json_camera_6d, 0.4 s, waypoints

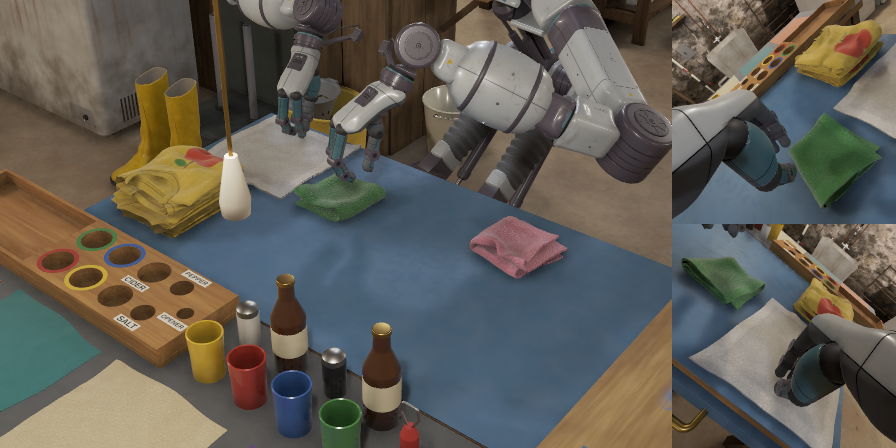R -75 -212 2085, 3 84 55, -52 48 -71, 4, tips 21 46 153, 30 70 155, 6 71 154. L 39 -109 1803, 2 84 54, 85 -29 43, 27, tips 21 -34 153, 30 -82 154, 6 -82 154. Base. Camera 1805, -3 -83 -55
{"right": {"position": [-0.075, -0.212, 2.085], "rotation": [0.854, 0.266, -0.447, -0.519, 0.478, -0.708], "gripper": 0.004, "thumb": [0.021, 0.046, 0.153], "index": [0.030, 0.070, 0.155], "middle": [0.006, 0.071, 0.154]}, "left": {"position": [0.039, -0.109, 1.803], "rotation": [-0.521, -0.452, 0.724, 0.853, -0.292, 0.432], "gripper": 0.027, "thumb": [0.021, -0.034, 0.153], "index": [0.030, -0.082, 0.154], "middle": [0.006, -0.082, 0.154]}, "base": [0.000, 0.000, 0.000]}

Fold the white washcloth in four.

{"right": {"position": [-0.075, -0.200, 2.093], "rotation": [0.854, 0.265, -0.447, -0.519, 0.478, -0.709], "gripper": 0.005, "thumb": [0.021, 0.046, 0.153], "index": [0.030, 0.070, 0.155], "middle": [0.006, 0.071, 0.154]}, "left": {"position": [0.000, -0.117, 1.832], "rotation": [-0.602, -0.416, 0.681, 0.798, -0.334, 0.502], "gripper": 0.027, "thumb": [0.022, -0.035, 0.153], "index": [0.030, -0.082, 0.154], "middle": [0.006, -0.082, 0.154]}, "base": [0.000, 0.000, 0.000]}
